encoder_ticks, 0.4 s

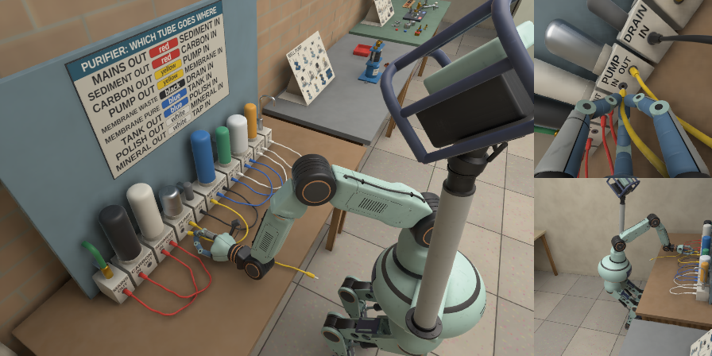R joints -34 51 103 37 -71 165, 602 279 852, 99 -1 -14, -14 0 -99, 3, tips 0 -10 148, 8 6 147, -6 6 146. Torso joints 204. Base. Camera 48 754 1766, 37 -63 -68, -86 -51 0
1657,2628,3220,2472,1237,3922,3,0,-10,148,8,6,147,-6,6,146,204,0,0,2048

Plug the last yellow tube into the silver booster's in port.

1661,2656,3194,2467,1202,3926,0,0,-3,145,4,2,145,-4,3,145,204,0,0,2048
